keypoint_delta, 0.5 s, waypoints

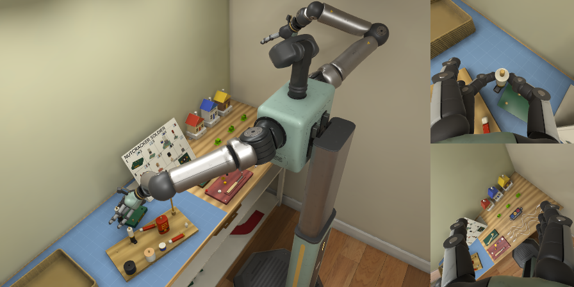R 283 737 1665, -43 77 47, 90 36 24, 126, tips 0 -75 145, 23 74 147, 0 74 147, -23 74 147. L -496 1230 1022, -76 65 -5, -6 0 100, 16, tips 0 17 144, 23 -79 145, 0 -17 146, -23 -79 145. Base. Camera 1366, -2 64 77, 100 4 0

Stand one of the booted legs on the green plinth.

R501500501499501499499501499 L505500561501501468503501498t500472485i500500500m500543472r500500500 B500500500
